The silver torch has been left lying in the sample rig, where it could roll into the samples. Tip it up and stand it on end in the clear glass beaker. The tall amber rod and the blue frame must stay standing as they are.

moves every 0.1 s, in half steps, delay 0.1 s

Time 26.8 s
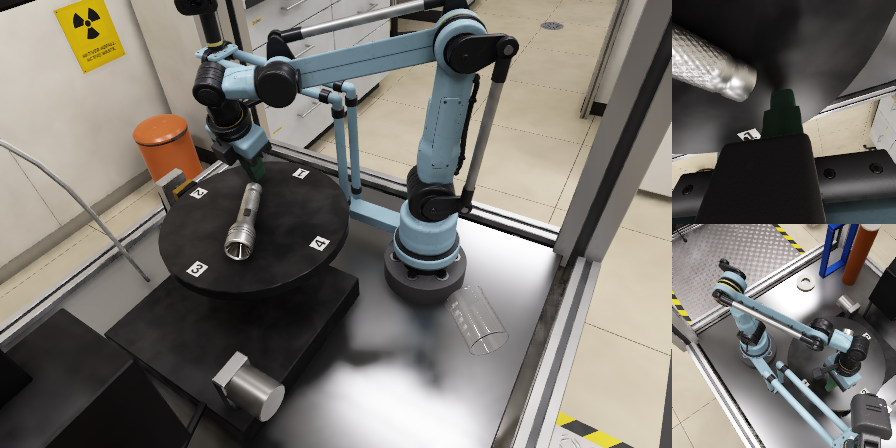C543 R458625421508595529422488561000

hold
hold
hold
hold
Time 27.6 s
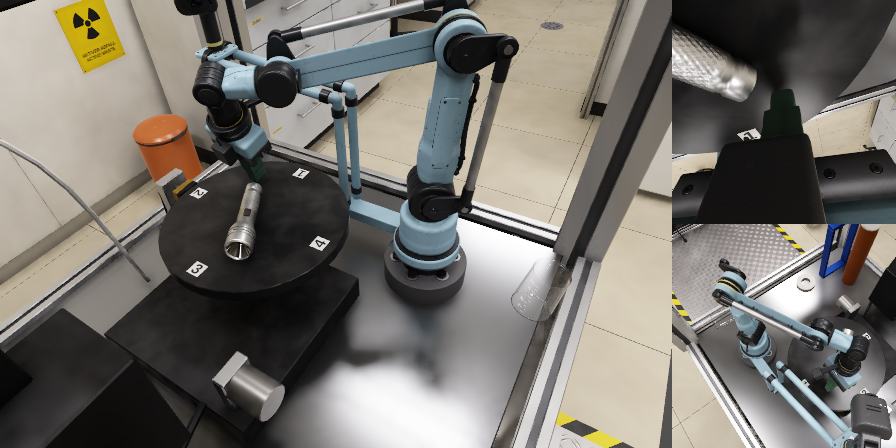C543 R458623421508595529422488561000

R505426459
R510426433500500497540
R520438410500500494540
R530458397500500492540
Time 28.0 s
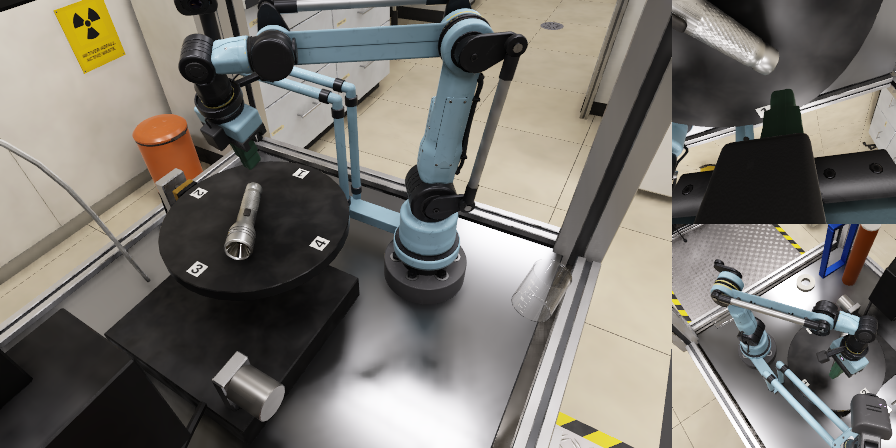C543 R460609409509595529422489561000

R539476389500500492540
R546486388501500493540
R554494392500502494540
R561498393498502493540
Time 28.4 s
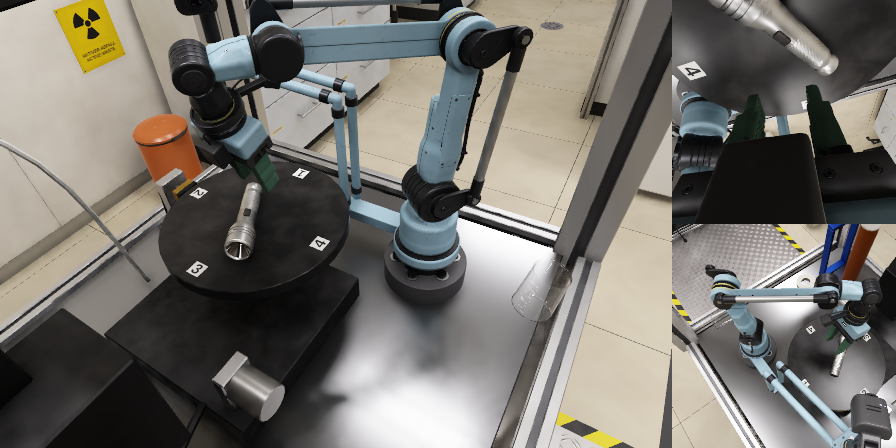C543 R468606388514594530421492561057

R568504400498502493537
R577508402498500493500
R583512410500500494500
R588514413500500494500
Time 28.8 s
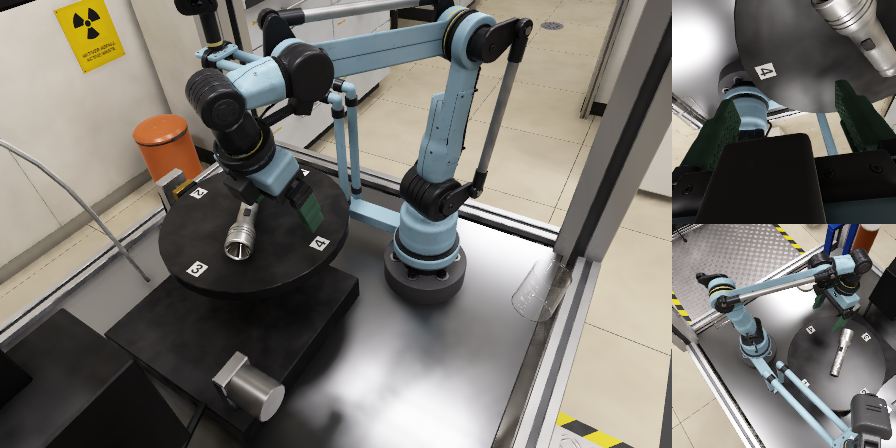C543 R482607369517594530421495561094

R594516421498502493500
R599518428498502493500
R605520436498502493500
R609522443498500493500
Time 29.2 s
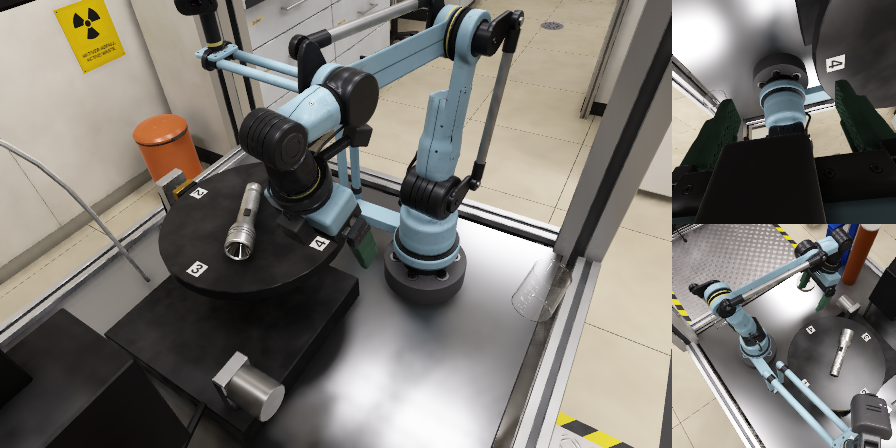C543 R501610355520593530421497562094

R611524453498500493500
R614526461498502493500
R616530471501502493500
R619532479501502493500
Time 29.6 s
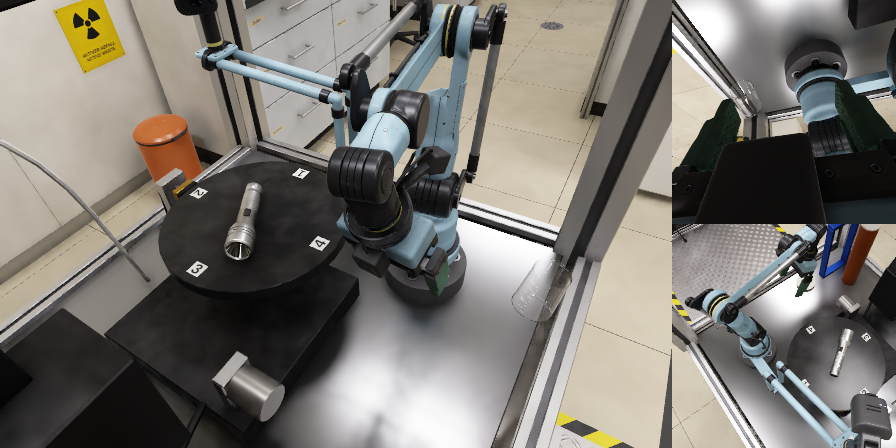C543 R523614347524592530421500562094

R618534489500500492500
R617534499
R616538509500502492500
R615542519500502492500
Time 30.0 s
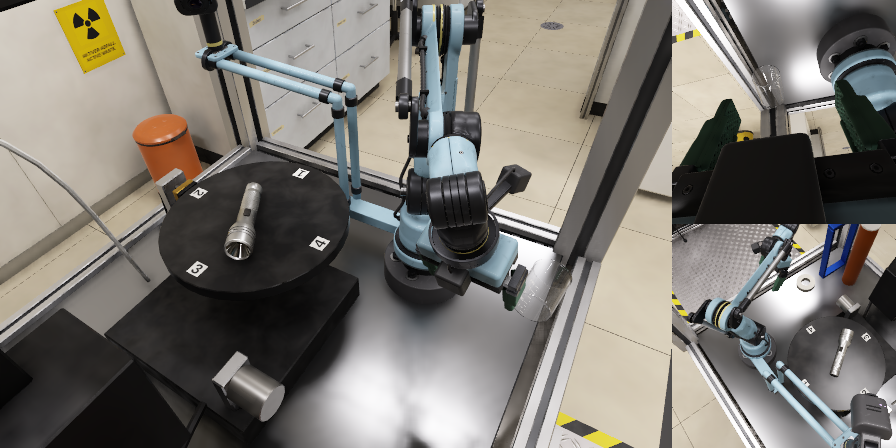C543 R545621347527591531421502562094

R612548532498502490500
R605550540500502492500
R595554550501502490500
R590560559501502490500
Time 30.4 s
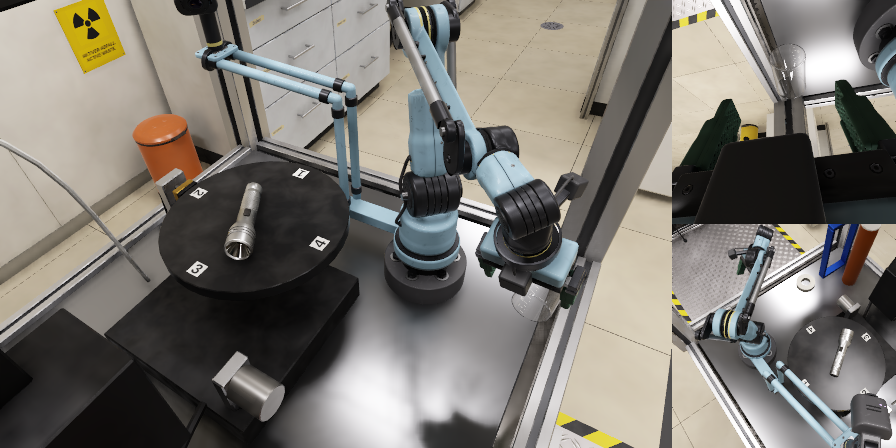C543 R566630354531590531422506562094

R578566569501502487500
R564568572501500487500
R541560565501500490500
R521548552
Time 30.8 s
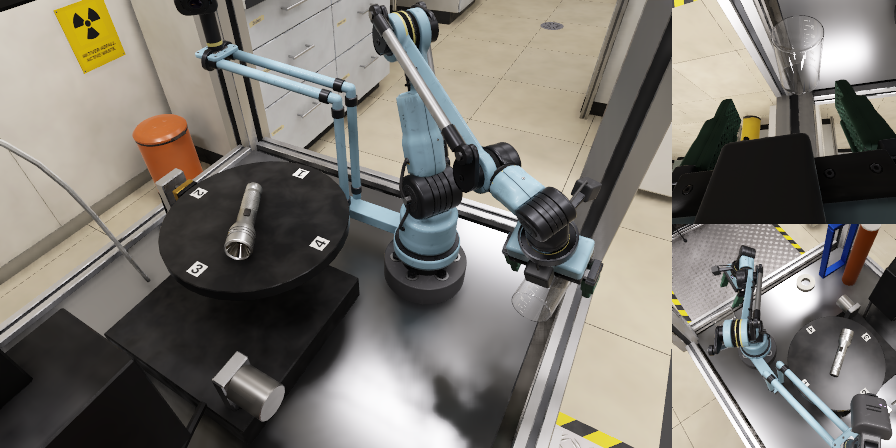C543 R579643367537587531423511562094

R504528528500502497500
R500512511
hold
hold
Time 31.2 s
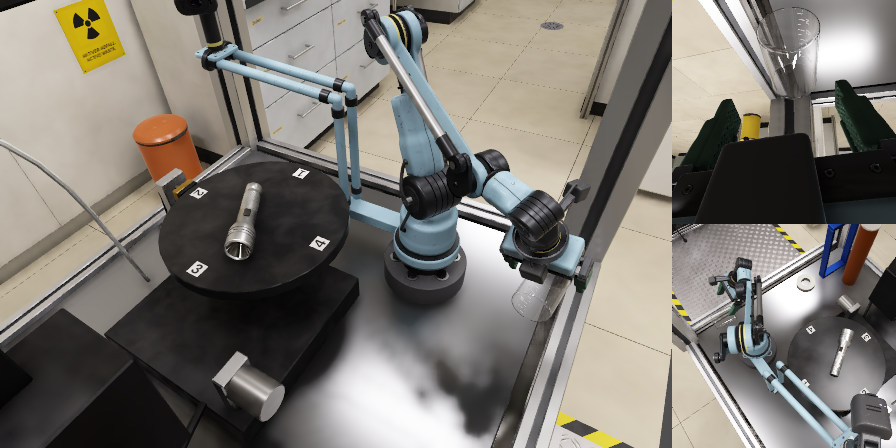C543 R579646371539587531423512563094

R502524504500502497500
R503550508500504497500
R505568510500504497500
R505574510501504499500
R503570508
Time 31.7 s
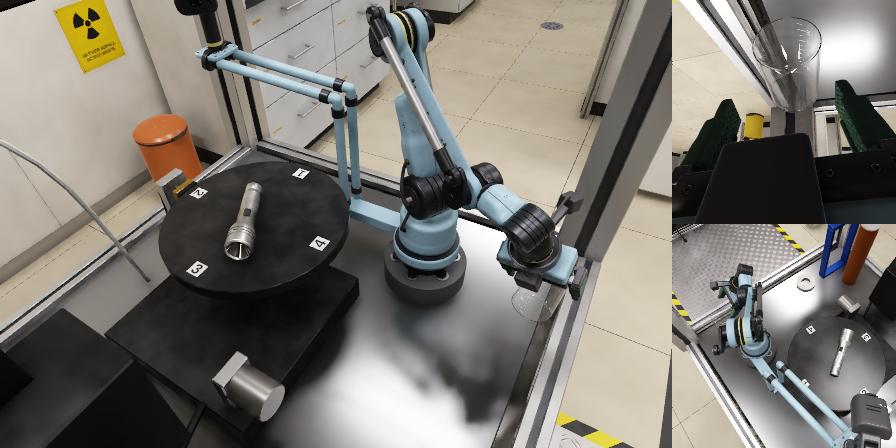C543 R580656372541586530425513565094

R503562506
R502548504
R502536504
R500520503
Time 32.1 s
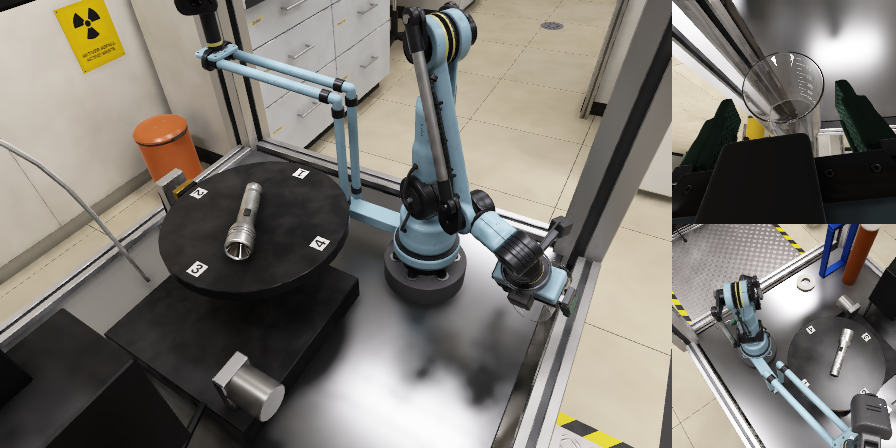C543 R581667373541586530426513565094

hold
hold
R500500500500500500497
hold
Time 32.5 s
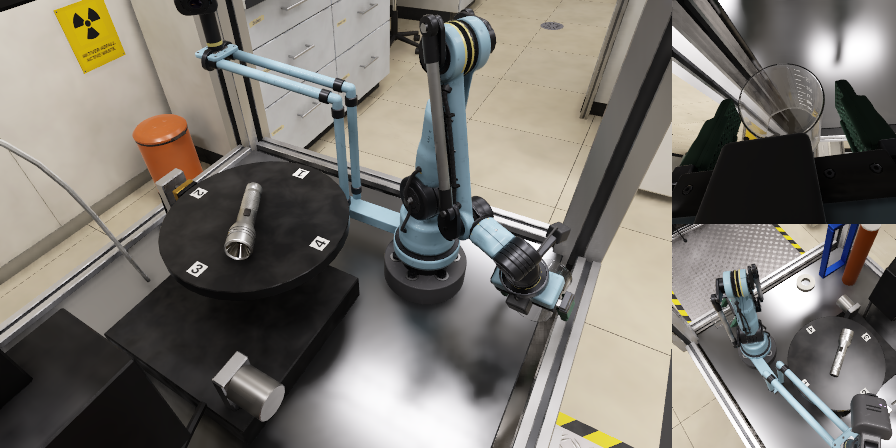C543 R581669373541586530425513565094

R500500500
R500500500500500500497
hold
R500500500500500500497
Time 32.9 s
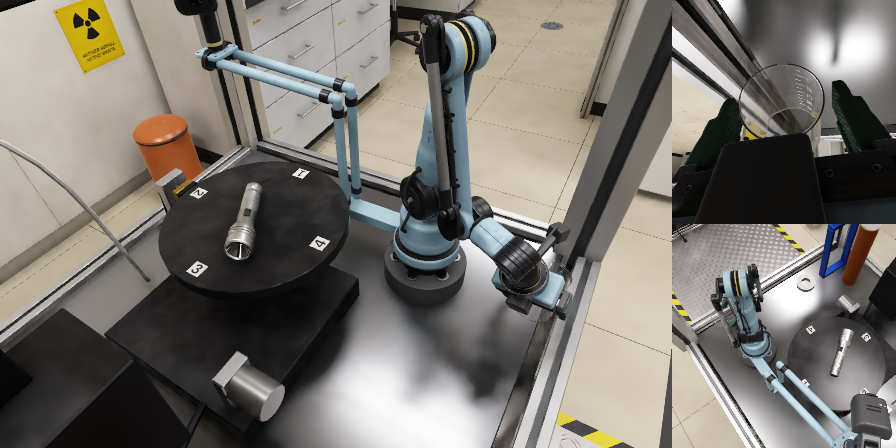C543 R581669373541586530425513565088

hold
R500500500500500500497
hold
R500500500500500500497
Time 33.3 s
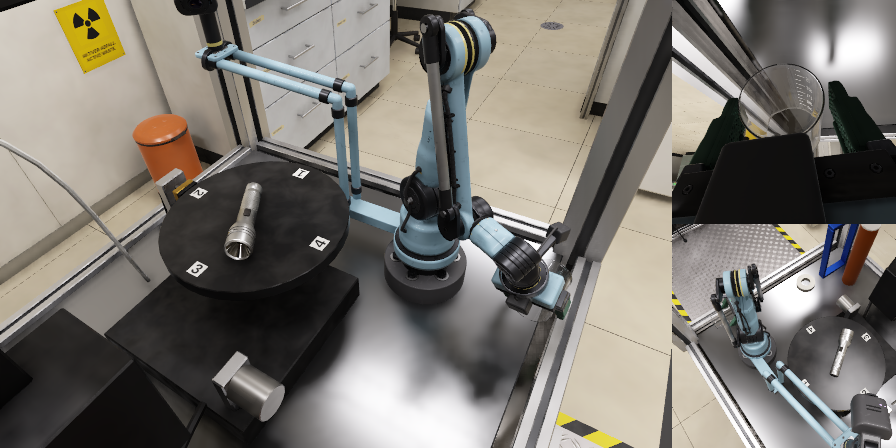C543 R581669373541586530425513565082

hold
R500500500500500500497
hold
R500500500500500500497
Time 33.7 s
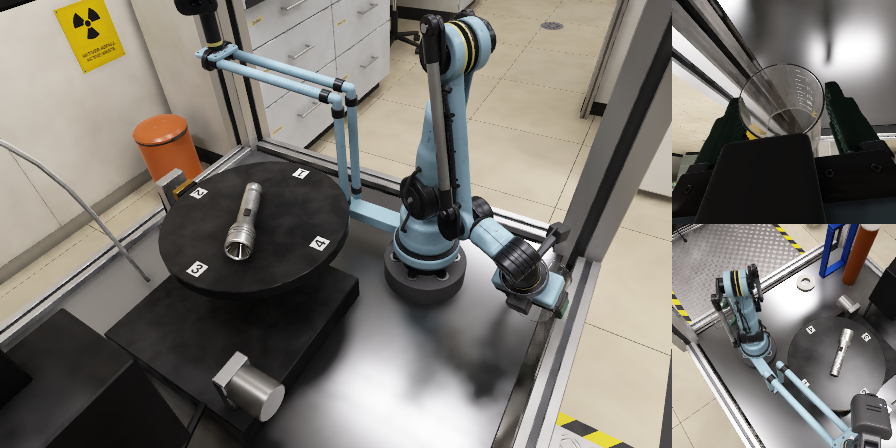C543 R581669373541586530425513565076

hold
R500500500500500500497
hold
R500500500500500500497
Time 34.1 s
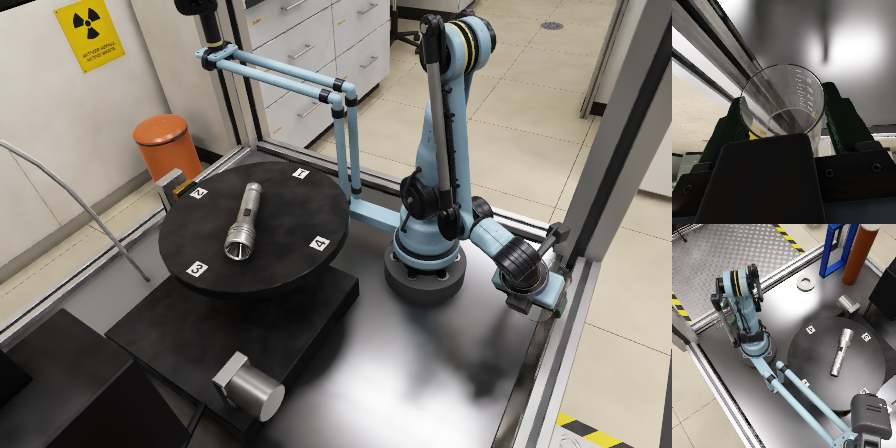C543 R581669373541586530425513565071

hold
hold
R500500500500500500497
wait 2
R497478497500496500500
R491456495499490501500
R481454494496478504500
R474466490493466507500
R468480484493460507500
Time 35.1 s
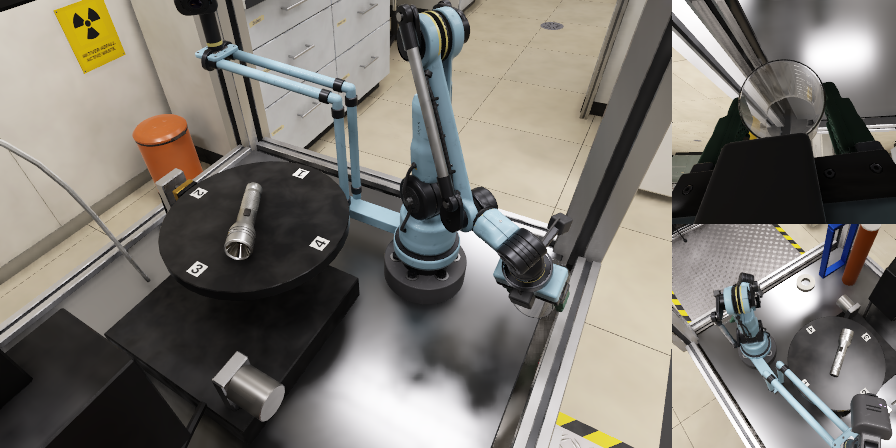C543 R578662372537587532419513557071

R461486478492458509500
R455494472492458509500
R450498465490458507500
R446500461492458506500
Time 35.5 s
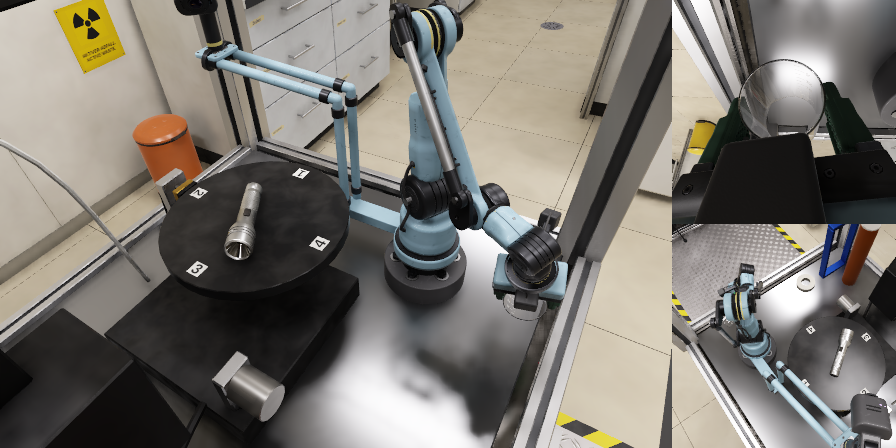C543 R570660368522591536406510532071

R445500460493458505500
R443502458493456505500
R443502458493456505500
R442502457496456504500
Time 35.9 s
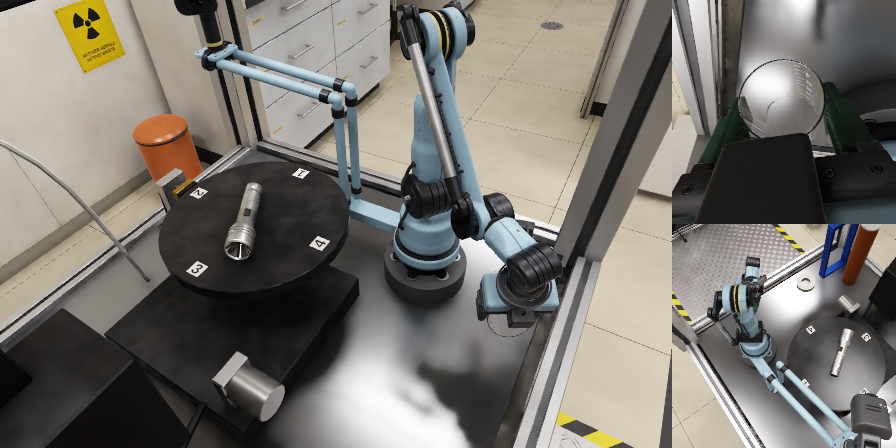C543 R560660360509593536400508503071

R442500457497458503500
R443500456499458504500
R443500456500456506500
R444500457503456506500
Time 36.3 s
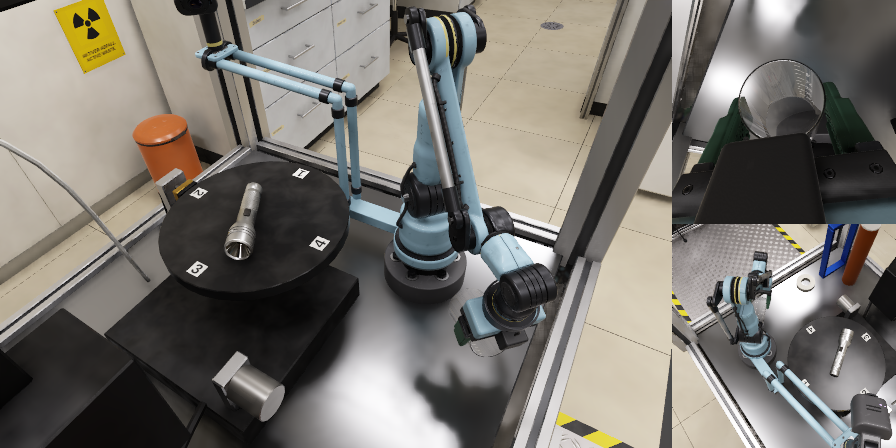C543 R548660351497594535403506475071

R444498457503456506500
R452498461505458507497
R457498464506458508500
R465498470506458508500
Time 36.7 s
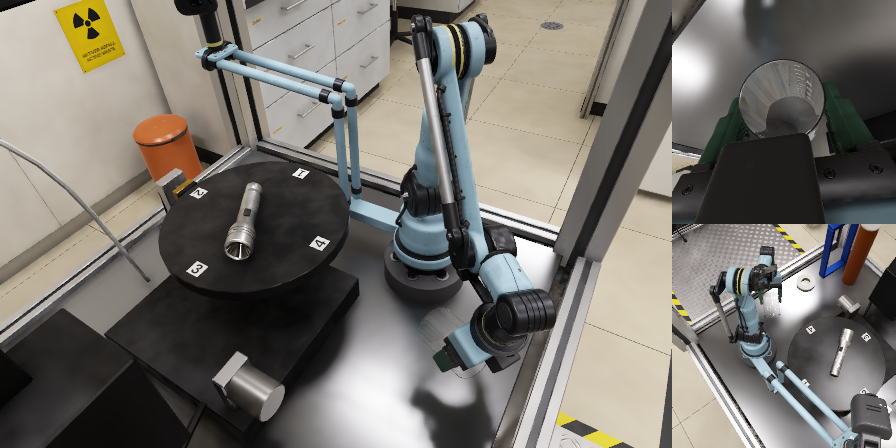C543 R538660343483592535415504448071

R471500476506458508500
R478504483505458510500
R484510485505458513500
R488520489503458511500
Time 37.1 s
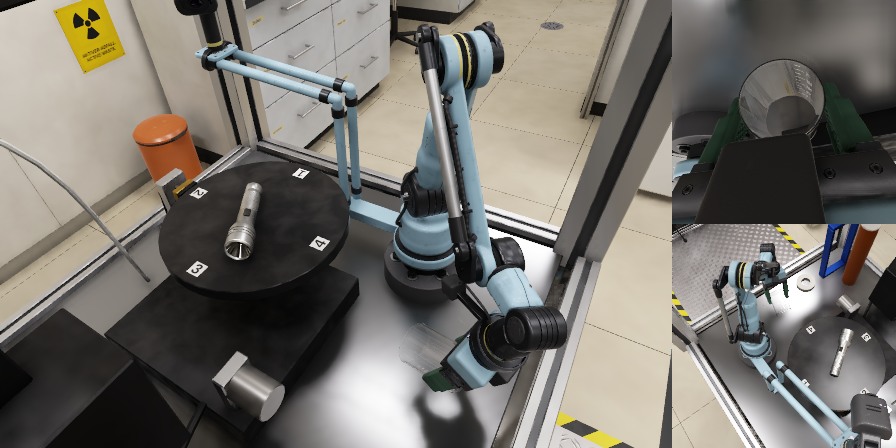C543 R533660339468589531433502426071

R493528490503460508500
R494538495502472507500
R497540497502486504523
R500530500
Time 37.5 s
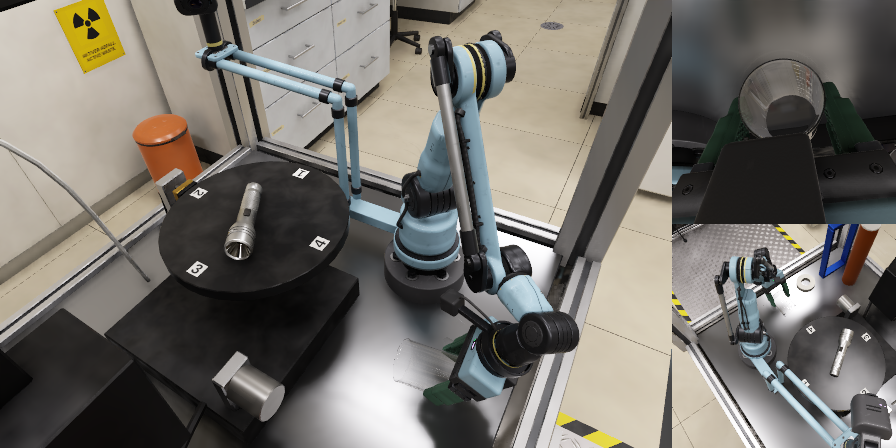C543 R531666337456587524452500412071

R501512499500498500500
hold
R500500500
hold
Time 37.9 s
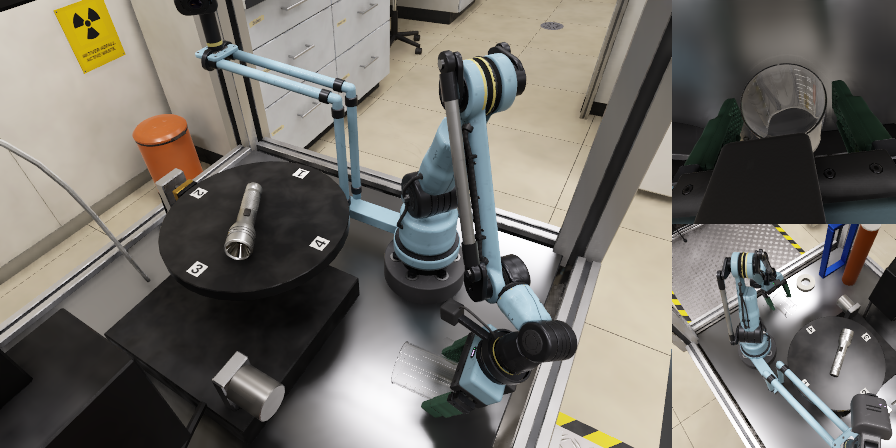C543 R531669337455586524453500412094

R500500500499500499500
R497500500495500490500
R496502502491500481500
R493504505486502474500
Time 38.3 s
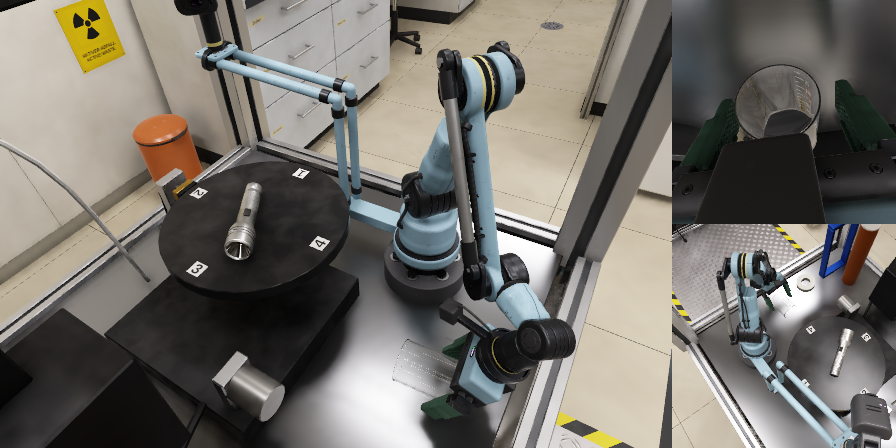C543 R531669337459588522453500412094

R493504505482502470500
R492502506482500467500
R492502506482500467500
R492502503482500467500
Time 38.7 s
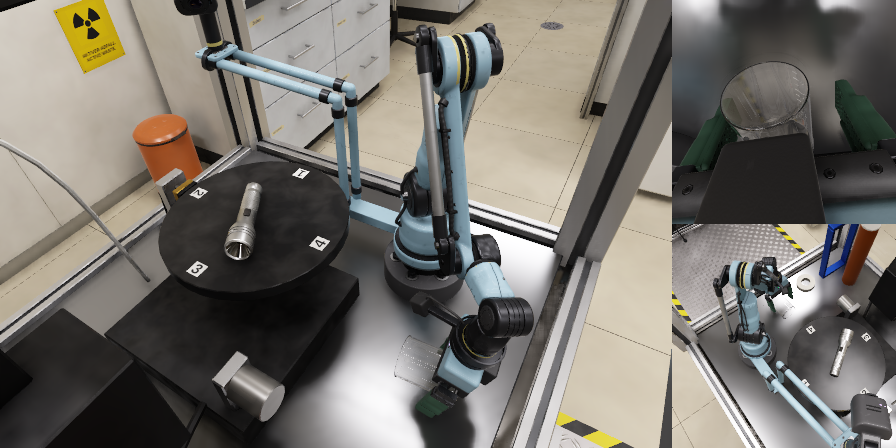C543 R529670338479597512453500412094

R492504503482500467500
R493502505482500467500
R493502505483500468500
R493502505482500467500
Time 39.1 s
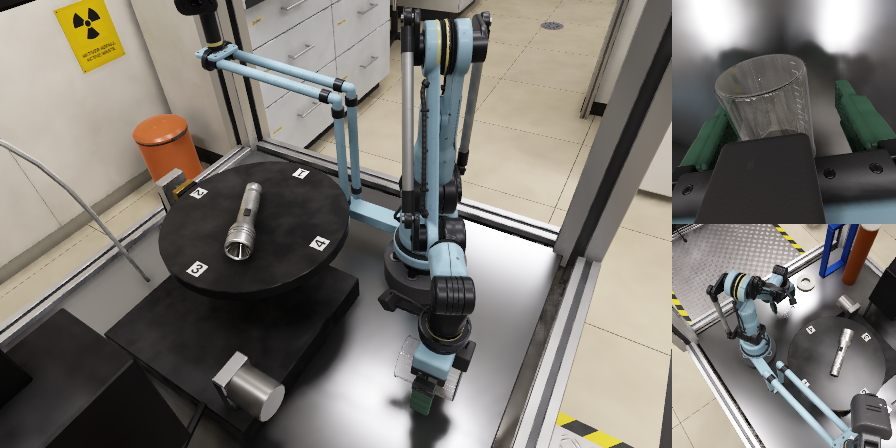C543 R528670339501600499452500412094

R494502503482500467500
R494502503482500467500
R494500503483500468500
R494500503485500472500
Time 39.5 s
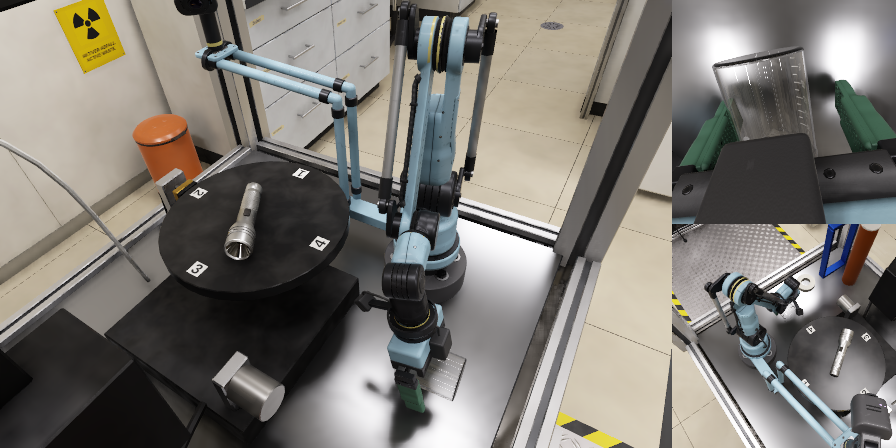C543 R527671340524596487452500412094

R496500502488500478500
R497500500
hold
hold
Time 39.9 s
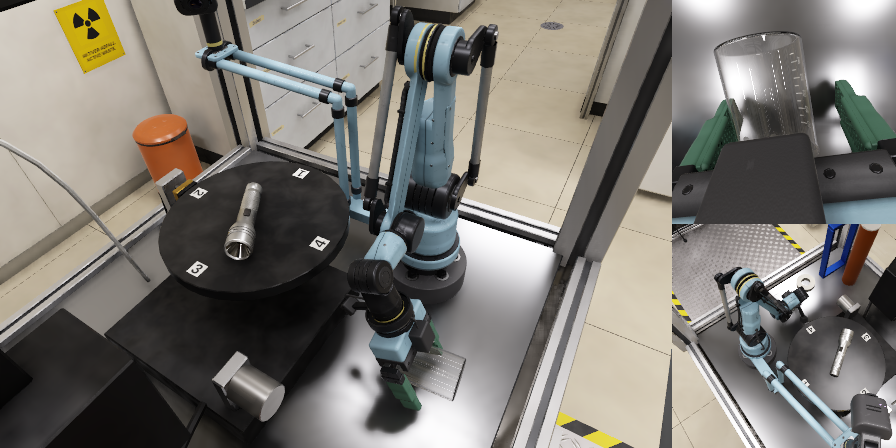C543 R526671340536591480452500412094

R505500510
R509500517
R508500515
hold
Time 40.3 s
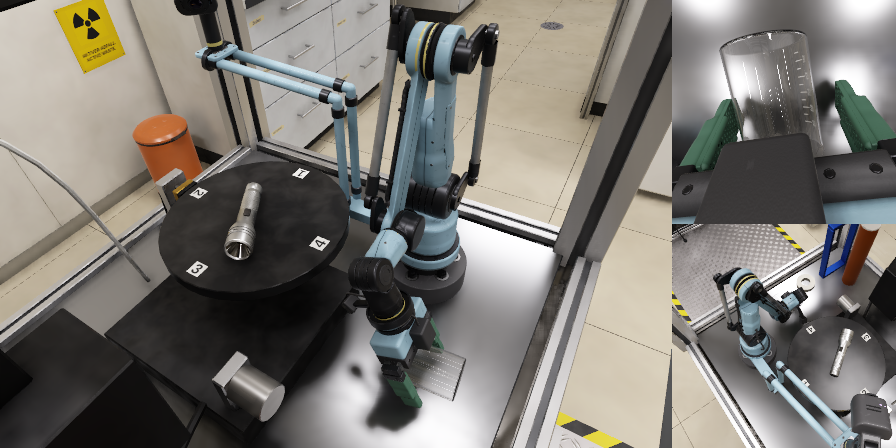C543 R527671342535592481452500412094

hold
R500500500500500500496
hold
hold
hold
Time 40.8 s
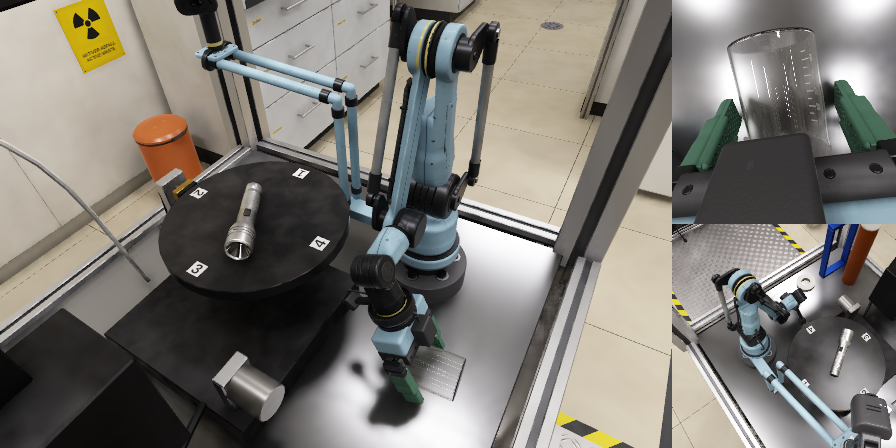C543 R527671342535592481452500412090

R500500500500500500496
hold
R500500500500500500496
hold
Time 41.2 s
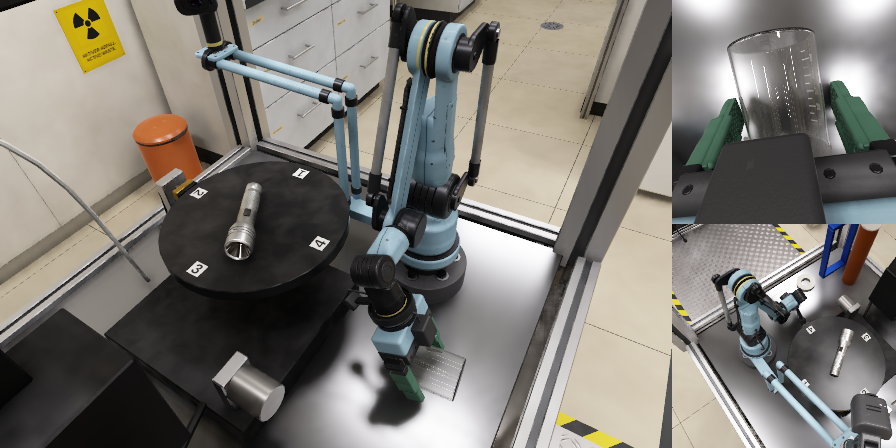C543 R527671342535592481452500412082

R500500500500500500496
hold
R500500500500500500496
hold
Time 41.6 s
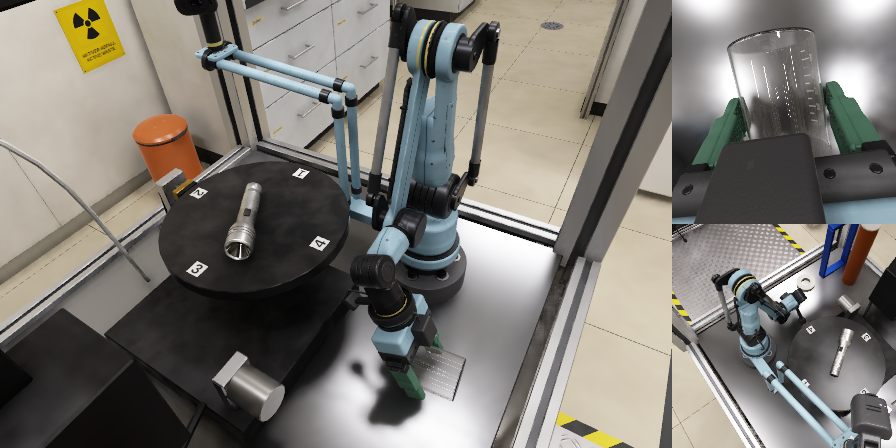C543 R527671342535592481452500412074

R500500500500500500496
hold
R500500500500500500496
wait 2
R501472499
R501444499
R499426501504500504500
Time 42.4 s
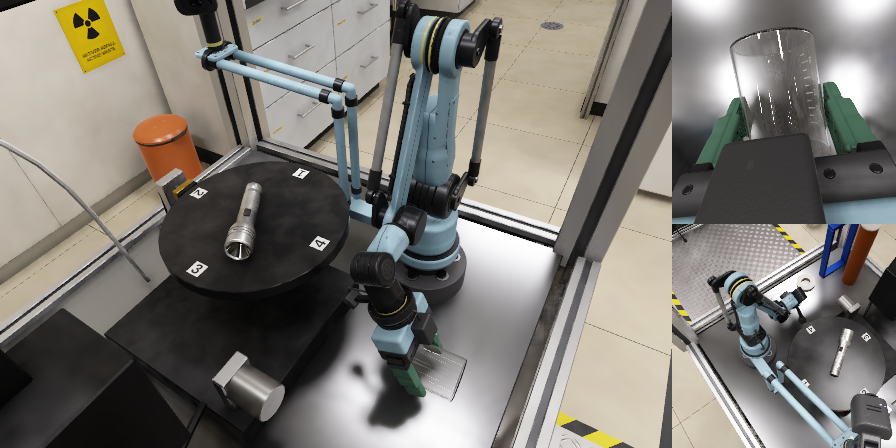C543 R527666342535592481453500412073

R493422502507502510500
R490420502509502514500
R485416505514504521506
R478412509521504527500
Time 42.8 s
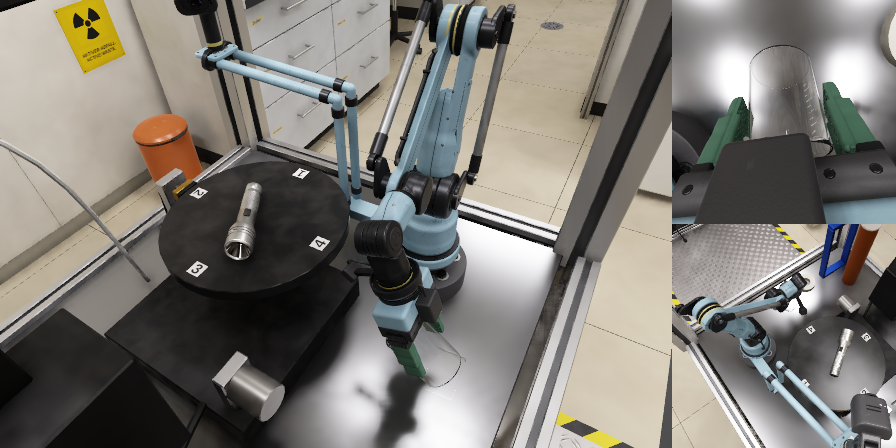C543 R525650343526596487451501413072

R469408515525506534500
R464410518527506536500
R460414520524506536500
R456420522525506534500
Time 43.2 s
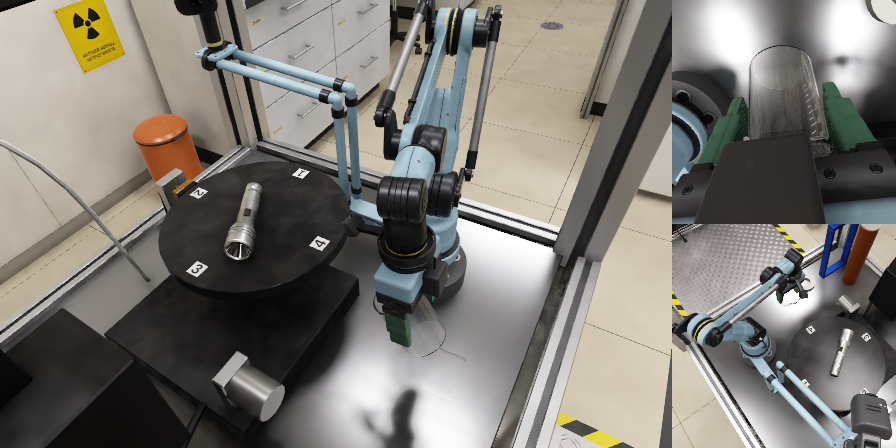C543 R519633346503600503447504415072

R450426525525506534500
R447430528525506534500
R443436529527506536500
R442444531527506536500
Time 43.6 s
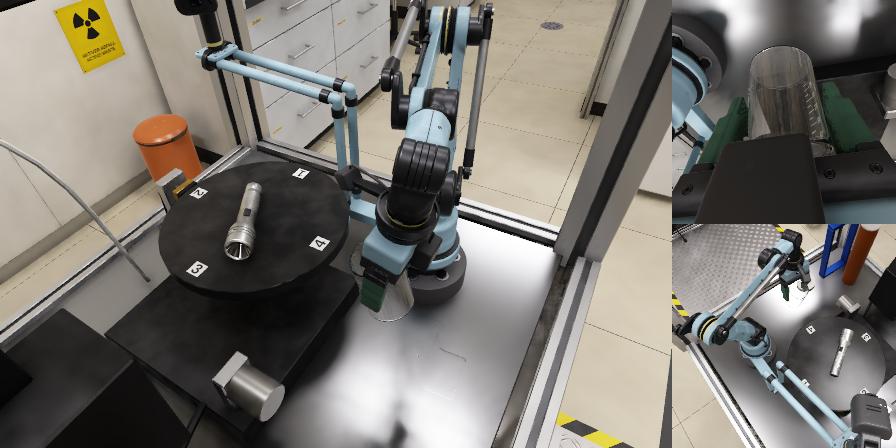C543 R509619351481596520443506418072

R438450532527506536500
R438456535524506536500
R438464535524506536500
R436470537527506536500
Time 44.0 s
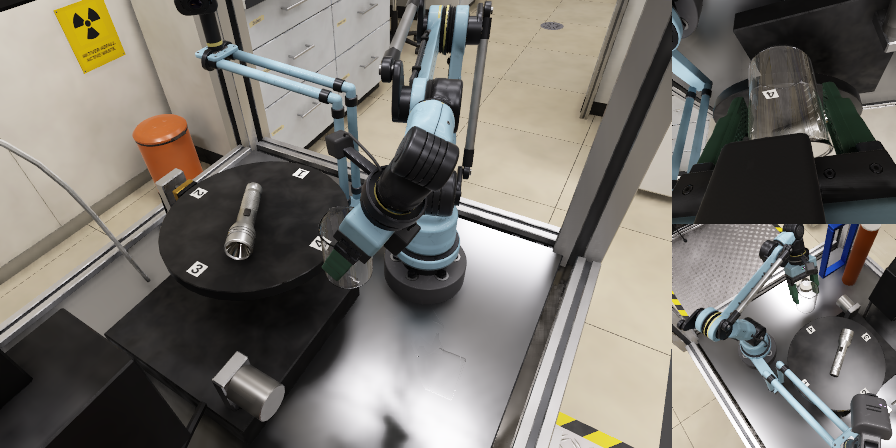C543 R496610358460584537438505422072

R436478537527506536500
R438484538527506536500
R442490536525506534500
R442496536525506534500
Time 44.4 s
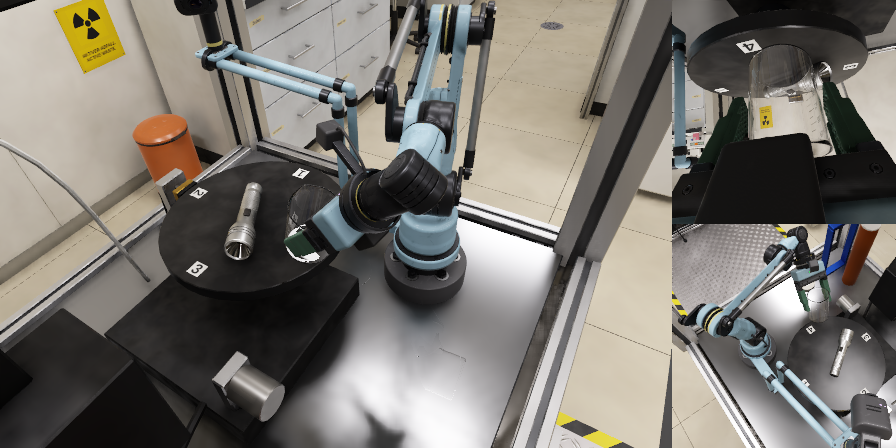C543 R484606365445565553433504425072

R446504535525506534500
R450510533524504533500
R459520530518502525500
R466524525509502514500
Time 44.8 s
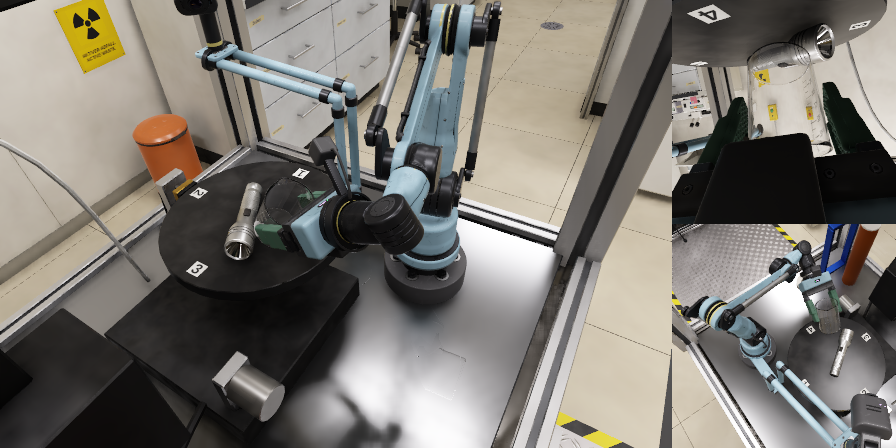C543 R475608372435543563431501428072

R478520518
R489508506501500501500
hold
R501500499
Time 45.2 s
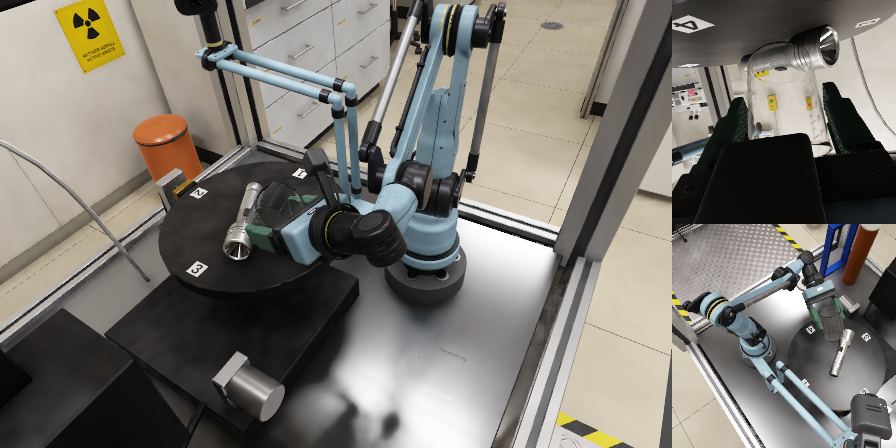C543 R472610374434540564430500428072

hold
R503486500499500499500
R504462498497500497500
R507452495491502492500
R510460495481506482500
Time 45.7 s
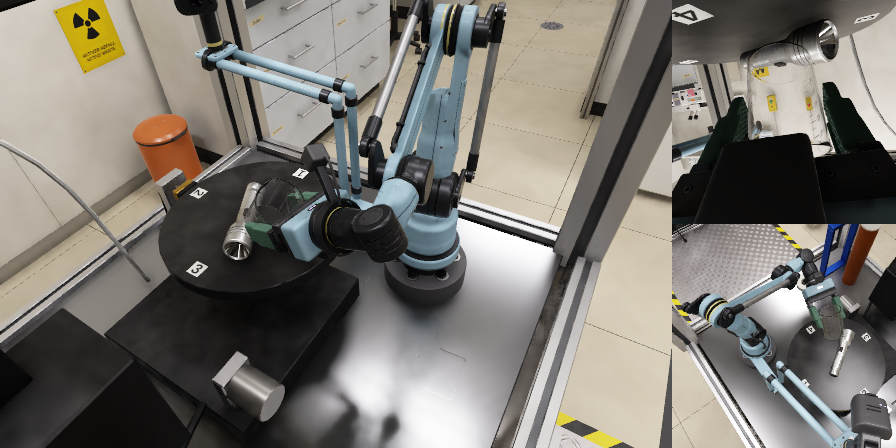C543 R472606374435542563430500428072

R508476494474510476500
R507490495472514474500
R507498495474520476500
R507500493474524478500
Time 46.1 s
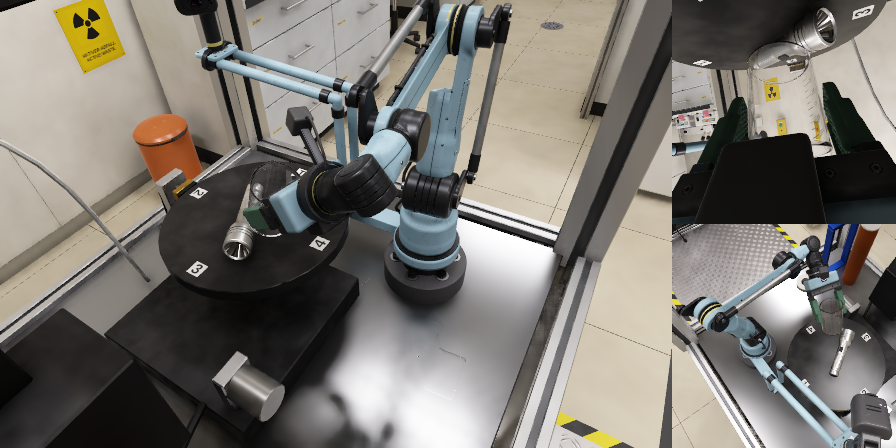C543 R474602373448562559425500434072

R505500491474526481500
R504500493477528484500
R503498494478530485500
R503498494478534488500
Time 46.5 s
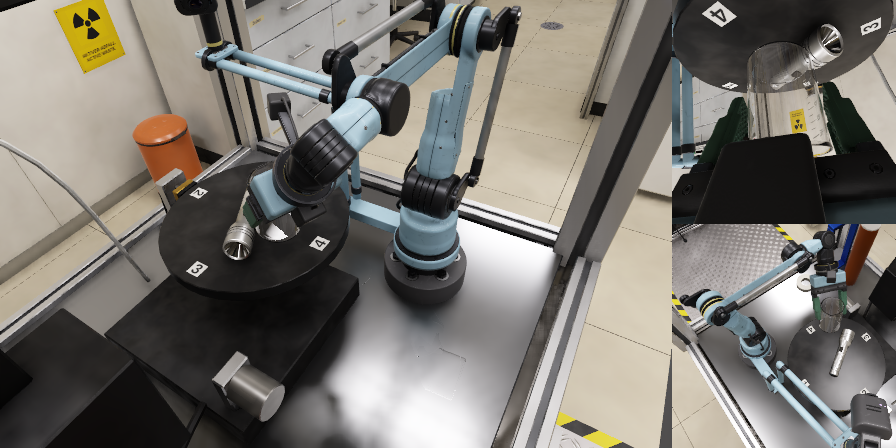C543 R475602371467577555414500449072

R503498494478536491500
R503500494481536494500
R501500496483538495500
R500500494484538496500
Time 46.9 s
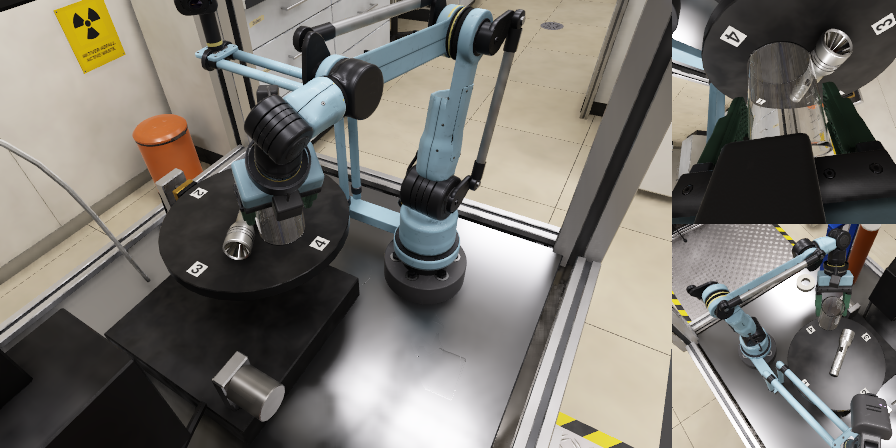C543 R475602370485586549404500471072

R498498496486540498500
R498498496489540498500
R497498497490540499500
R497500497490540499500
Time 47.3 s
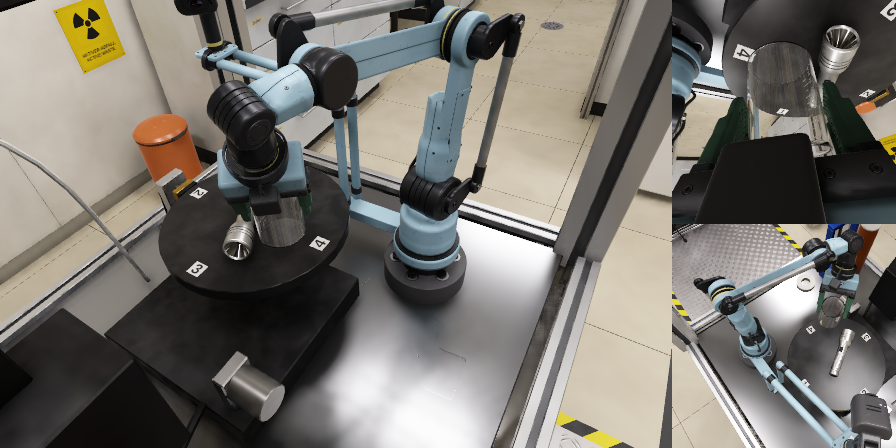C543 R475602369499590543400500497072

R497500497492540500500
R497500497493542502500
R497498497494542503500
R497498497496542502500
